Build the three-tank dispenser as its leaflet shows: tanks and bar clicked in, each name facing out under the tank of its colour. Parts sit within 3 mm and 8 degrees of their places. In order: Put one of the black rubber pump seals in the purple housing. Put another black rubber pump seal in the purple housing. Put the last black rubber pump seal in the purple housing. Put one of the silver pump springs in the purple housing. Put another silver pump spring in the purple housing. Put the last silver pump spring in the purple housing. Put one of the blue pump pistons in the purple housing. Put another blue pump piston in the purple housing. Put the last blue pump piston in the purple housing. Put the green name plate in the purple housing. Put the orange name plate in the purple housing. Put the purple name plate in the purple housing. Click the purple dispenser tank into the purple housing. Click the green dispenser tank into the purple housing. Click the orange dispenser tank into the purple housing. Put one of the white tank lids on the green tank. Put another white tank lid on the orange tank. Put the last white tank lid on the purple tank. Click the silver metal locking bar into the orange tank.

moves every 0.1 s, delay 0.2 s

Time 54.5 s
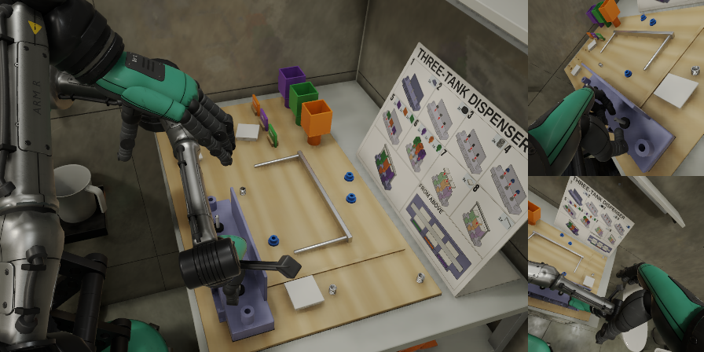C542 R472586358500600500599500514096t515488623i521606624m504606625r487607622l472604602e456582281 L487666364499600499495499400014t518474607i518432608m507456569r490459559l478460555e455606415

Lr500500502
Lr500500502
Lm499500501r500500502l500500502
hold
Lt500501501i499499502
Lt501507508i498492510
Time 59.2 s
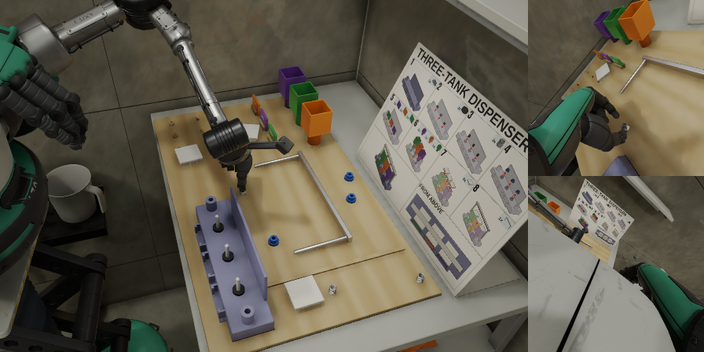C542 R433576353500600500599500514096t515488623i521606624m504606625r487607622l472604602e432559273 L489670432499600500495500400013t515473625i515433626m506456574r490460566l479461560e443584467

L500510500
L500509500
L500506500
hold
L500500500500499500500
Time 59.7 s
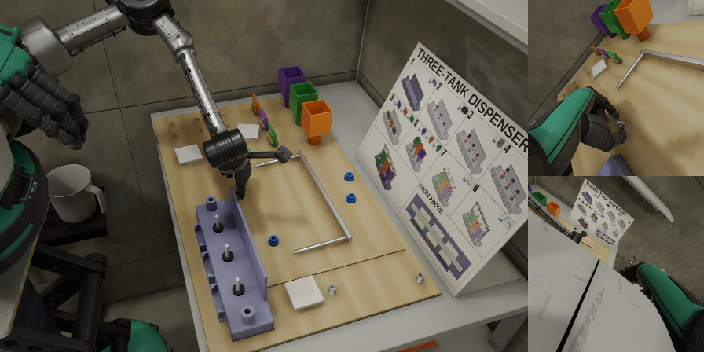C542 R433576353500600500599500514096t515488623i521606624m504606625r487607622l472604602e432560273 L488676432499600500495500400013t515473625i515433626m506456574r490460566l479461560e445587466

hold
hold
L500499500t500494500i500506500
hold
Li501506500
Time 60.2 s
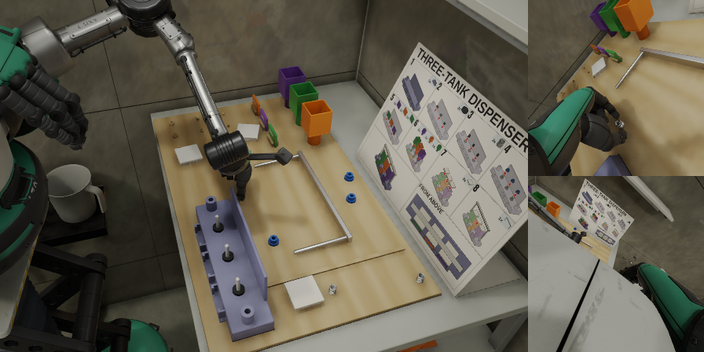C542 R433576353500600500599500514096t515488623i521606624m504606625r487607622l472604602e432560273 L488676432499600500496500400013t515473625i515433626m506456574r490460566l479461560e445587466

Lt501494500i501506500
Li501506500
Lt500494500i500506500
Lt500496498i500505498r500500499
Lt500492497i501508497m500500497r500500497l501500497
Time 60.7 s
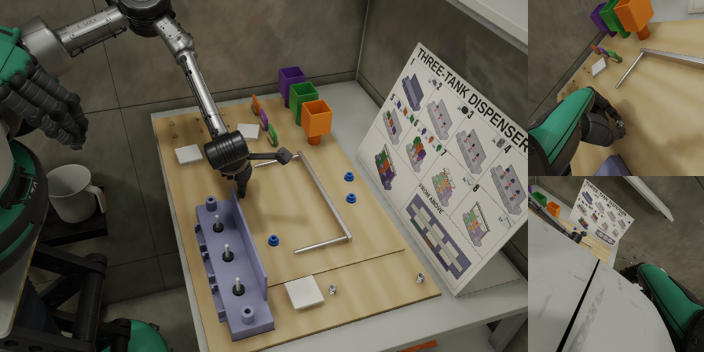C542 R433576353500600500599500514096t515488623i521606624m504606625r487607622l472604602e432560273 L488676432499600500496500400002t515466625i516441626m506456574r490460566l479461560e445587466

L500498500t501492497
L500494500t501489497i502510497m500500497r500500497
L500485500m500500497r500500497l500500497e497490502
L499474499e494486502
L499463496t501490498m500500497r500500497e492481502
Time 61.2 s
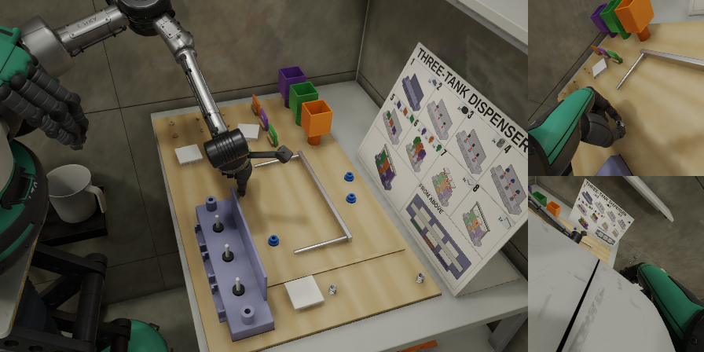C542 R433576353500600500599500514096t515488623i521606624m504606625r487607622l472604602e432560273 L488675432499600500496500400001t515465625i516442626m506456571r490460563l479461557e445587466

L498454490m500500497r500500497l500499498e492478499
L498452481500501500500
L496455470500502500500m500500497r500499498
L495466460500503501500e506484475
L495476451500503501500m500499498r500499499l500499499e508479462
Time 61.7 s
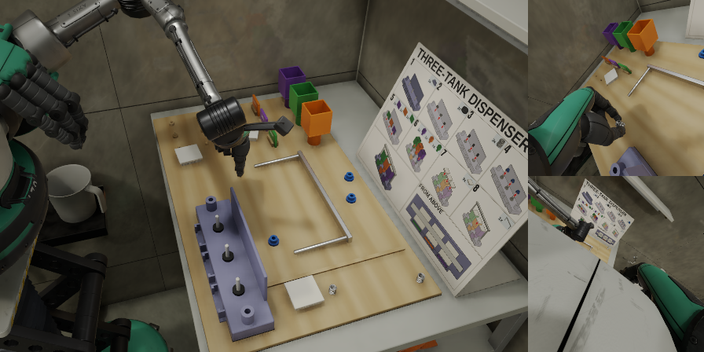C542 R432576353500600500599500514096t515488623i521606624m504606625r487607622l472604602e432559273 L488655426500600499495499400001t515465625i516442626m506456567r490460559l479460553e441578466

L494486446500503501500e509481455
L493492444500502500500r499499499e507482450
L493498445500502500500e508491452
L493501447499503500500e508498454
L494509454499503500500
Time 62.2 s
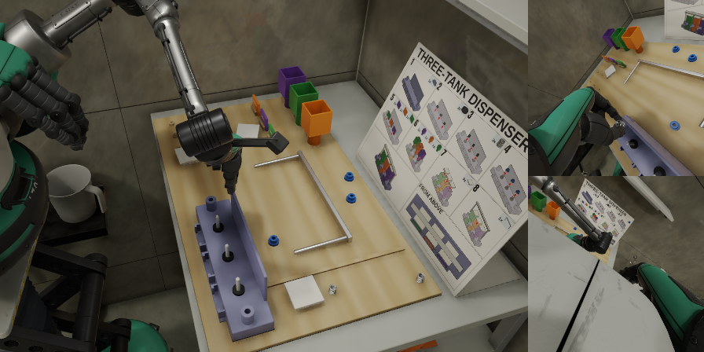C542 R433576353500600500599500514096t515488623i521606624m504606625r487607622l472604602e432560274 L485646401499600500491500400001t515465625i516442626m506455564r490459557l478459552e445569447

L496520464
L498527477e513525484
L499527488499501500500e513528496
L499520496e510523502
L500510500e504510502
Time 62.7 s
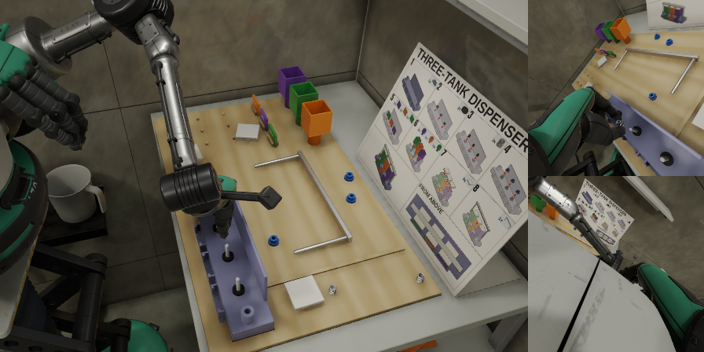C542 R433576353500600500599500514096t515488623i521606624m504606625r487607622l472604602e432559273 L483654383499600500488500401001t515465625i516442626m506455564r490458557l478459552e450573430

Le501502500
hold
hold
Lt502490497i501510497r500499500
L500502501
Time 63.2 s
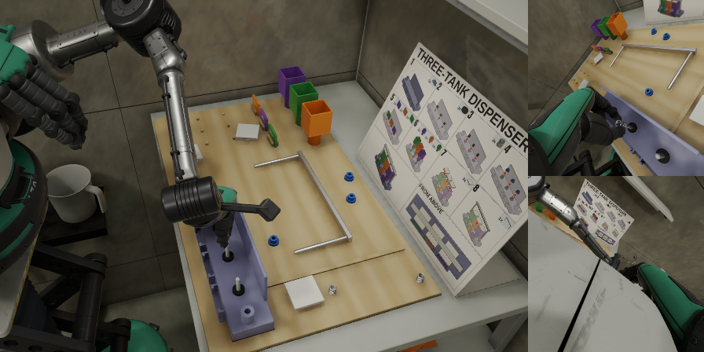C542 R432576353500600500599500514096t515488623i521606624m504606625r487607622l472604602e432559273 L483657382499600500487499401001t515465625i516442626m506455564r490458557l478459552e452579430

L500503502501500499500
L500504501
L500504500
L500505500
L500506500
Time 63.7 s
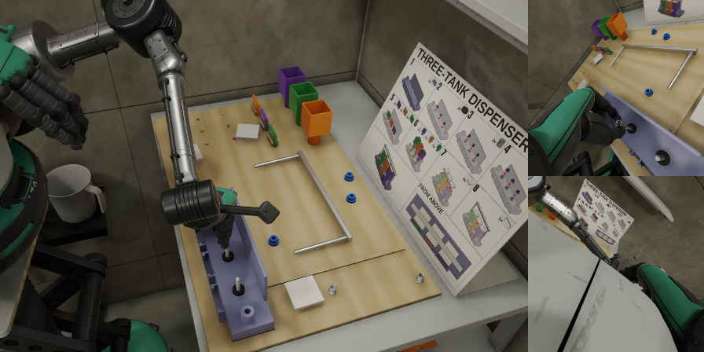C542 R433576353500600500599500514096t515488623i521606624m504606625r487607622l472604602e432559273 L483659383500600500487500401001t515465625i516441626m506455564r490458557l478459552e452579430

L500506500e502506502
L500505500e503509503
L500505500e503509503
L500506500e502506501
L500505500
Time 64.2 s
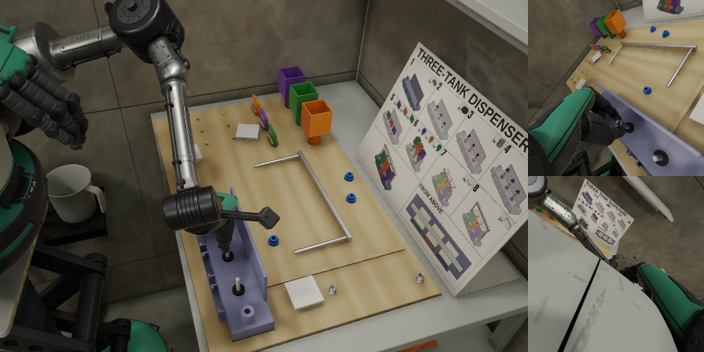C542 R433576353500600500599500514096t515488623i521606624m504606625r487607622l472604602e432559273 L483662383500600500487500401001t515465625i516441626m506455564r490458557l478459552e453582430

L500505500
L500506500
L500506500e502508503
L500506500
L500505501
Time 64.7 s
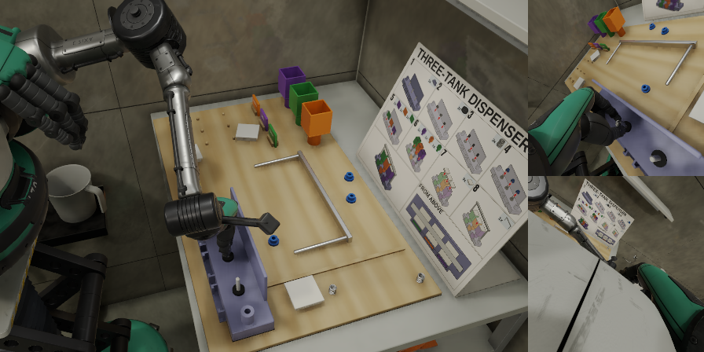C542 R432576353500600500599500514096t515488623i521606624m504606625r487607622l472604602e432559273 L483665383500600501487501401001t515465625i516441626m506455564r490458557l478459552e454584430

L500505500
L499505500
hold
hold
L500500500
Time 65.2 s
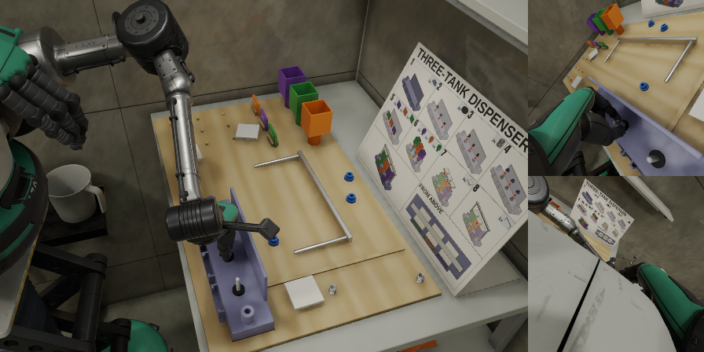C542 R433576353500600500599500514096t515488623i521606624m504606625r487607622l472604602e432559273 L483667383500600501487500401001t515465625i516441626m506455564r490458557l478459552e455587430

hold
hold
Lt501495499i501505499
Lt500499500i500500501
Lt500501500i500499500
Lt500502500i500499499
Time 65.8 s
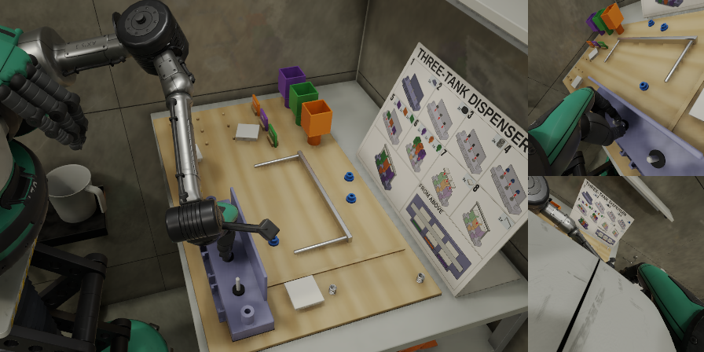C542 R433576353500600500599500514096t515488623i521606624m504606625r487607622l472604602e432559273 L483668383500600500487500401002t515465625i516441627m506455564r490458557l478459552e455587430

Lt500502500i500498499
Lt500503500i499497500
Lt500507499i499493499m500500502r500502502l500501502
Lm500503504r500502504l501502503
Lt500504499m500502505r500503504l501503503
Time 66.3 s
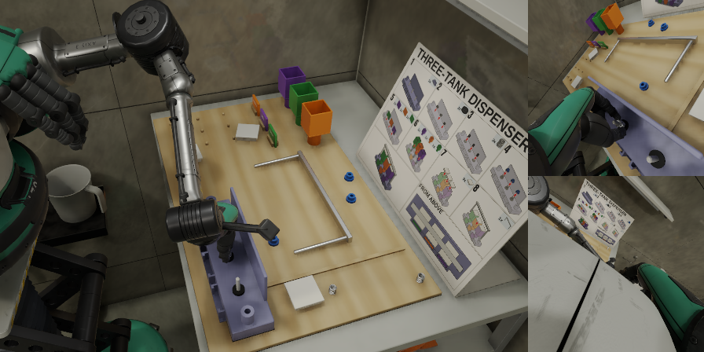C542 R433576353500600500599500514096t515488623i521606624m504606625r487607622l472604602e432559273 L483668383500600500487500401007t515468625i516438626m506455564r490458557l478459552e455587430

Lm500500503r500500506l501501504
L500496500m500500502l500500504
L500491500m500500502
L500480500i500501500m500500502r500500502
L501469500m500500502
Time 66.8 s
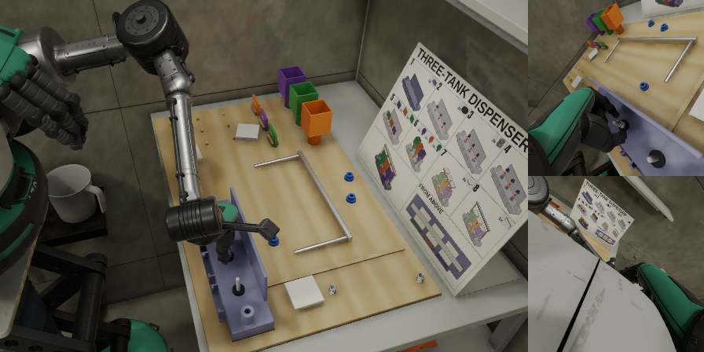C542 R433576353500600500599500514096t515488623i521606624m504606625r487607622l472604602e432559273 L483667383500600500487500401013t515473624i515432625m506457570r490460565l479461558e455587430

L507459498499501499500m500500502
L517454496499502498500m500500502e491474497
L530463491499505496500m500500502e495486493
L543481486499507494500m500499502e504511489
R500500500e500500500 L551503484498508493500e511533488
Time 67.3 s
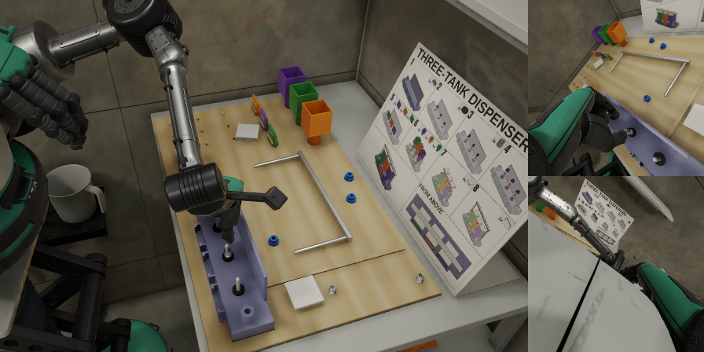C542 R433576353500600500599500514096t515488623i521606624m504606625r487607622l472604602e432559273 L487649382502600499485500401013t515473624i515433625m507457572r490460566l478461559e452579431

L553519484498508492500e511542486
L552527485498508491500e509545484
L550529485498508491500e505544482
L547530485497508492500e502544479
L545531486497508492500e499543477
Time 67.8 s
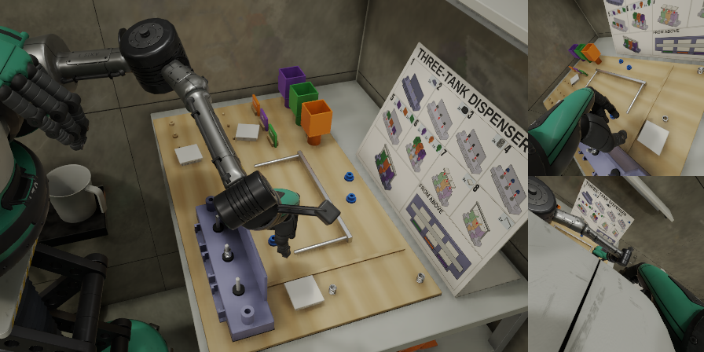C542 R433577353500600500599500514096t515488623i521606624m504606625r487607622l472604602e432560274 L513654374513599495472499404013t515473624i515433625m507457574r490460566l478461559e456592424

L535533489498506493500e496539478
L522533494e495530484
L509525497
L503514499500501498500
hold
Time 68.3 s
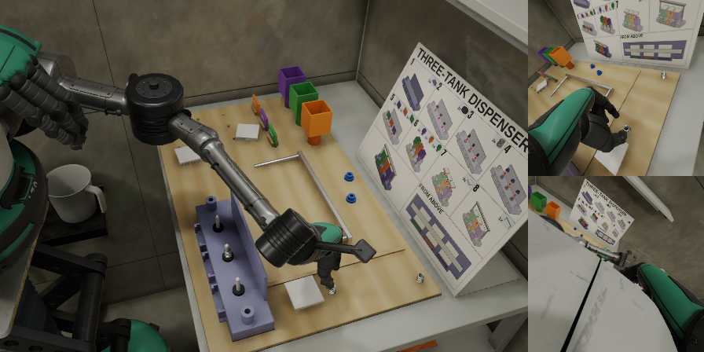C542 R433577353500600500599500514096t515488623i521606624m504606625r487607622l472604602e432559273 L530668369520597491463499407013t515473624i515433625m507457574r490460566l478461559e455611413

hold
L499500500
hold
hold
L500504500
L499508499499501500500
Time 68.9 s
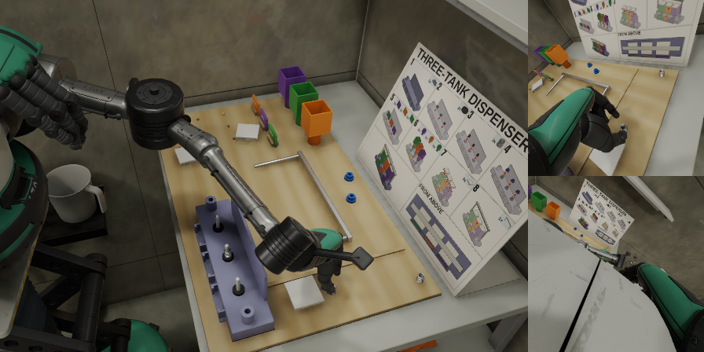C542 R432576353500600500599500514096t515488623i521606624m504606625r487607622l472604602e432559274 L530670368522597491462500407013t515473624i515433625m507457574r490460566l478461559e454613413

L499511499e499511501
L500510500e499512499
L500511500
L500509500
L500506500
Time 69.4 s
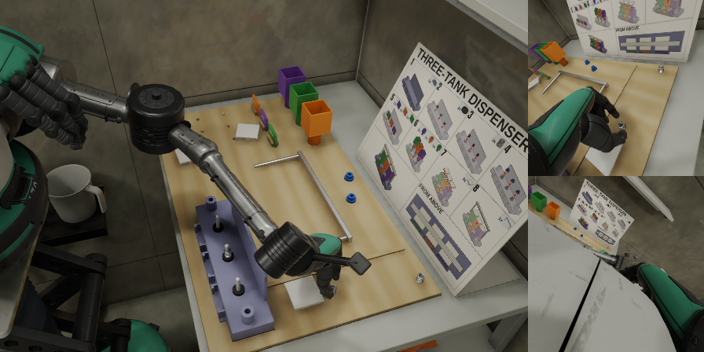C542 R432576353500600500599500514096t515488623i521606624m504606625r487607622l472604602e432559274 L530674368522597490461499408013t515473624i515433625m507457574r490460566l478461559e454616413

hold
hold
hold
Lt500496500i500504500
hold
Lt500496500i500505500
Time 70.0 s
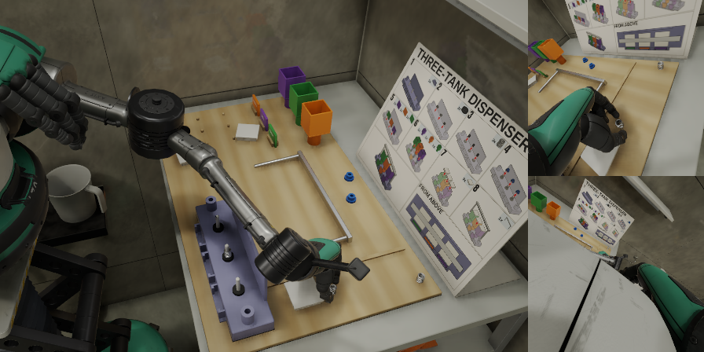C542 R432576353500600500599500514096t515488623i521606624m504606625r487607622l472604602e432559274 L530677368522597490461499408013t515473624i515433625m507457574r490460566l478461559e454618412

Lt500496500i501505500
Li501505500
Lt500496500i501505500
Lt500496500i500505500
Lt500499500i500501500
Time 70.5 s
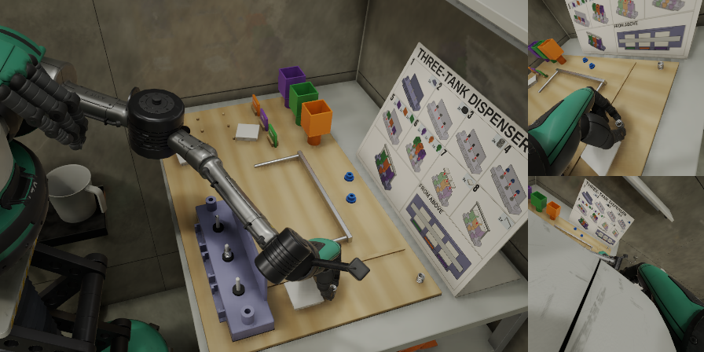C542 R432576353500600500599500514096t515488623i521606624m504606625r487607622l472604602e432559274 L530677368522597490461499408004t515467624i516440626m507456574r490460566l478461559e454618412

Lt500495498i500505498m500500499r500500499
Lt500493498i501507497m500500497r500500497l501500497
L500498500t500492498i501508498
L500494500t501492498m500500497r500500497
L498484500m500500497r500500497l501499498
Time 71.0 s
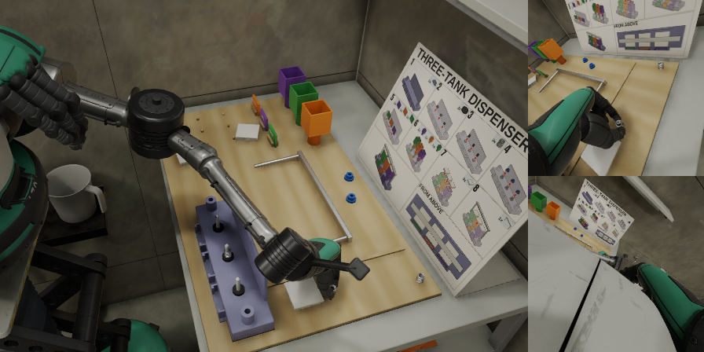C542 R432576353500600500599500514096t515488623i521606624m504606625r487607622l472604602e432559274 L530677368522597490461499408002t515466624i516442625m507456572r490460564l479461558e454618412

L496471500i501508497m500500497l501499498
L488461499m500500497r500500497l500500498
L477456498m500500497r500500497l500500498
L465457497e506476523
L455462496i501507498m500500497r500499498l500499499e504472523
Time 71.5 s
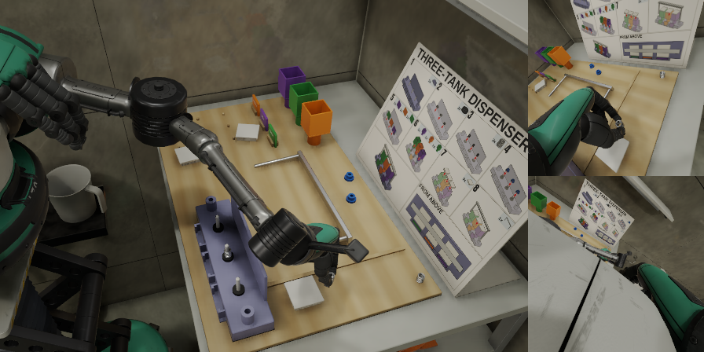C542 R433576353500600500599500514096t515488623i521606624m504606625r487607622l472604602e432559274 L527664368522597490461499408002t515466624i516442625m507456568r490460560l479460554e455614416

L449468496e502470520
L448470495e500469514
L448477496500500501500m500499499r500498499l500499499e499472511
L450487496e498475507
L457504496e499489503
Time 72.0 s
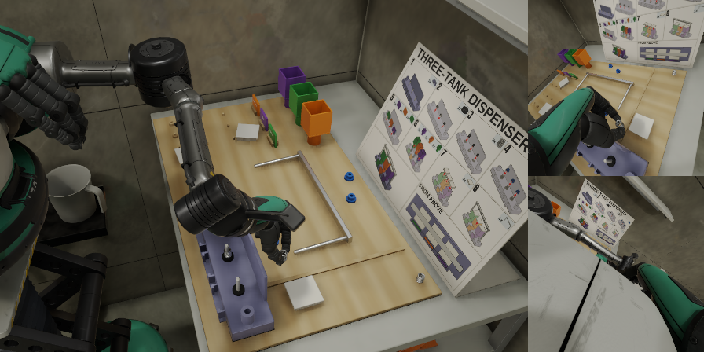C542 R432577353500600500599500514096t515488623i521606624m504606625r487607622l472604602e432559273 L504647366523597490461499408002t515466624i516442626m507456565r490459558l479460553e457601426

L470521497e500502501
L483531498e502517498
L493531500e502520499
L497523500
L500510500
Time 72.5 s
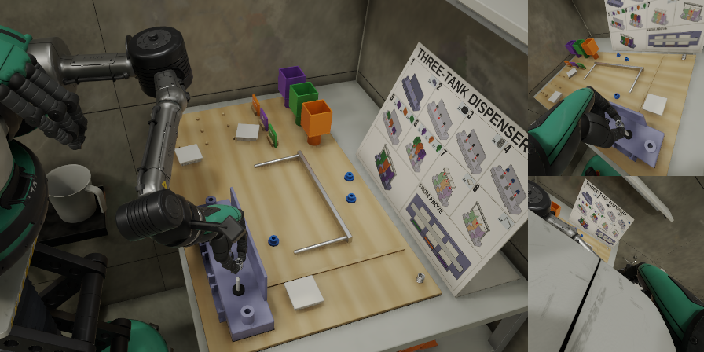C542 R432576353500600500599500514096t515488623i521606624m504606625r487607622l472604602e432559274 L488653365522597490461499408002t515466624i516442626m507455564r490457557l478459552e456597428

L500502500
hold
hold
L500500500
L500502501
L499504501
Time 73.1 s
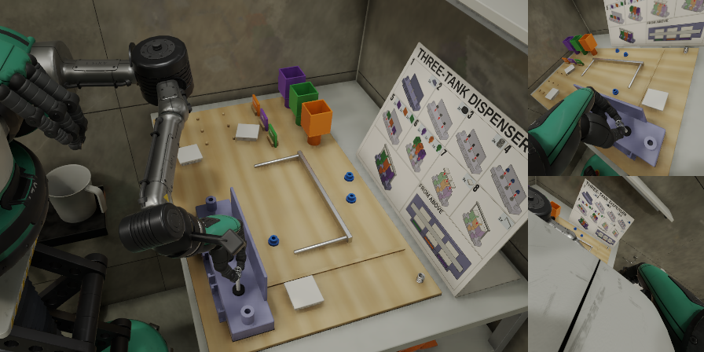C542 R432576353500600500599500514096t515488623i521606624m504606625r487607622l472604602e432560274 L488658365521597490461499408002t515466624i516442626m507455564r490457557l478459552e457601428

L499505501
L499505501
L500505501
L500506500
L500506500
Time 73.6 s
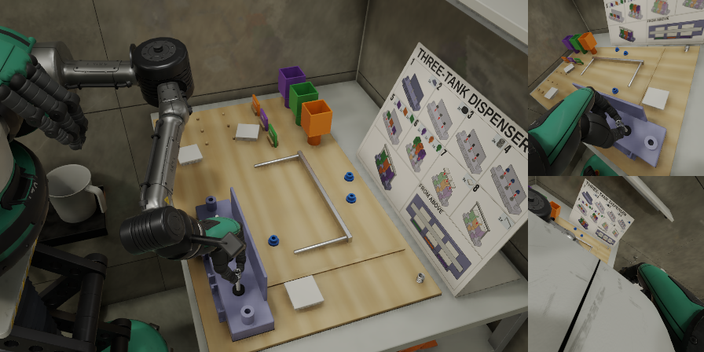C542 R432576353500600500599500514096t515488623i521606624m504606625r487607622l472604602e432560274 L488660365521597490461499408002t515466624i516442626m507455564r490457557l478459552e457602429

L500506500
L500506500
L500506500e500509499
L499506500e500512500
L500505500e500512500
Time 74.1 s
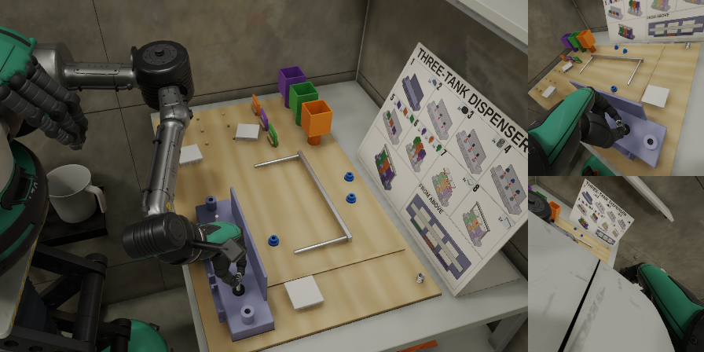C542 R432576353500600500599500514096t515488623i521606624m504606625r487607622l472604602e432560274 L488663365521597490461499408002t515466624i516442626m507455564r490457557l478459552e457604428

L500506500e499508500
L500505500e499505499
L499506500
L499507500
L500506500
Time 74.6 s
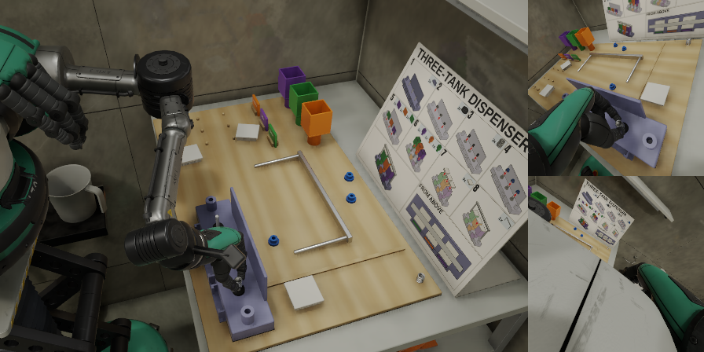C542 R433576353500600500599500514096t515488623i521606624m504606625r487607622l472604602e432559273 L488666365521597490461499408002t515466624i516442626m507455564r490457557l478459552e457608428

L500505500e500508500
L500503500e500508500
hold
L500500501t502493498
hold
